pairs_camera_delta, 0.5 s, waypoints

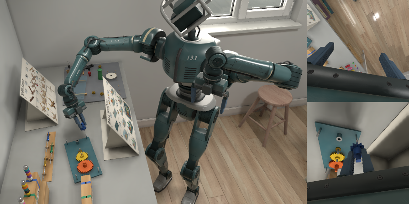R -380 121 1494, 29 86 42, 61 -50 62, 19. L 209 10 1084, -1 78 63, 84 34 -41, 110. Base. Camera 1932, 2 -78 -63

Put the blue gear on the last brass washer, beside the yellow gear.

R: position x=-7 y=+82 z=-59 rotation rx=-0.4 ry=+11.9 rz=+10.1 grip=-19 | L: position x=+0 y=+0 z=+0 | base forward=+0 left=+0 turn_left=+0.0
